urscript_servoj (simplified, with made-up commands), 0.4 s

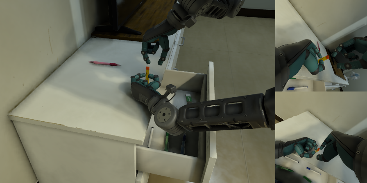R joints 8 13 -65 116 -21 -92 63, 332 39 559, -1 0 -100, 100 0 -1, 12, tips 15 27 125, 15 66 126, 6 44 75, -10 40 66. L joints -19 10 -14 82 127 -47 -35, 355 38 502, 1 -100 6, -100 0 9, 1, tips 17 -34 107, 18 -56 108, 7 -44 67, -10 -41 60. Torso joints 122. Camera 229 710 918, 19 -79 -58, -97 -23 0
right: servoj([0.1338, 0.2236, -1.1258, 2.0286, -0.3625, -1.6055, 1.0918])
right: rq_move(222)
right: set_thumb([0.015, 0.027, 0.125])
right: set_index([0.015, 0.066, 0.126])
right: set_middle([0.006, 0.044, 0.075])
right: set_ring([-0.010, 0.040, 0.066])
left: servoj([-0.3317, 0.1831, -0.2508, 1.4291, 2.2123, -0.8123, -0.6190])
left: rq_move(252)
left: set_thumb([0.017, -0.034, 0.107])
left: set_index([0.018, -0.056, 0.108])
left: set_middle([0.007, -0.044, 0.067])
left: set_ring([-0.010, -0.041, 0.060])
set_torso([0.122])

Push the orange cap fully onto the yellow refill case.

right: servoj([0.1322, 0.2247, -1.1263, 2.0233, -0.3636, -1.5991, 1.0947])
right: set_index([0.015, 0.067, 0.126])
left: servoj([-0.3314, 0.1833, -0.2507, 1.4289, 2.2125, -0.8131, -0.6190])
left: rq_move(255)
left: set_thumb([0.017, -0.037, 0.106])
left: set_index([0.019, -0.054, 0.107])
left: set_middle([0.007, -0.044, 0.068])
